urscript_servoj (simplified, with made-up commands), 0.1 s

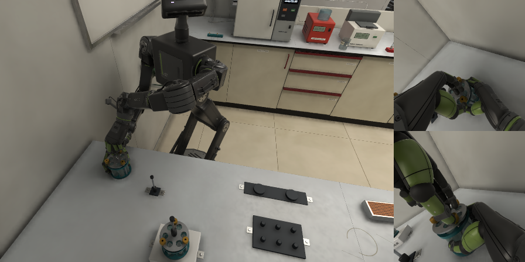R joints 13 8 -40 94 -4 -22 90, 514 86 37, 30 88 -36, 95 -28 13, 72, tips 15 10 125, 21 103 125, 4 91 126, -13 93 122, -27 93 108. L joints 105 20 -117 110 58 -75 113, 486 59 110, 0 -1 -100, -97 -25 0, 25, tips 15 -27 124, 24 -67 125, 6 -67 125, -10 -40 66, -21 -39 59. Torso joints 451. Base. Camera 726 740 824, -54 -49 -69, -68 73 1
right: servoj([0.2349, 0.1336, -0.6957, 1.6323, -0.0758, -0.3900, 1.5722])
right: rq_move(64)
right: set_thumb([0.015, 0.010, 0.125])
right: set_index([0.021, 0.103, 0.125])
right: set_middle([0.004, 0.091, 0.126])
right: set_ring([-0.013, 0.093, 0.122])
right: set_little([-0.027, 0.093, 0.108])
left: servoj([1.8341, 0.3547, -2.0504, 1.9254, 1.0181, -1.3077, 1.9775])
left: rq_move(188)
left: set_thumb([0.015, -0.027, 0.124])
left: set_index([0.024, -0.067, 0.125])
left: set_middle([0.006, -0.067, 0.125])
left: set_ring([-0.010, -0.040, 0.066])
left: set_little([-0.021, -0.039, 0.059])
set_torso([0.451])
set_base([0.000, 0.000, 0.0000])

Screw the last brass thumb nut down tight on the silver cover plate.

right: servoj([0.2357, 0.1340, -0.6962, 1.6360, -0.0787, -0.3954, 1.5693])
right: rq_move(104)
right: set_thumb([0.016, 0.035, 0.122])
right: set_index([0.022, 0.092, 0.128])
right: set_middle([0.003, 0.081, 0.124])
right: set_ring([-0.013, 0.091, 0.122])
left: servoj([1.7922, 0.2172, -2.0048, 1.7748, 1.2000, -1.5620, 2.2928])
left: set_index([0.024, -0.068, 0.125])
left: set_middle([0.006, -0.066, 0.125])
left: set_little([-0.021, -0.040, 0.059])
set_base([0.000, 0.000, -0.0002])
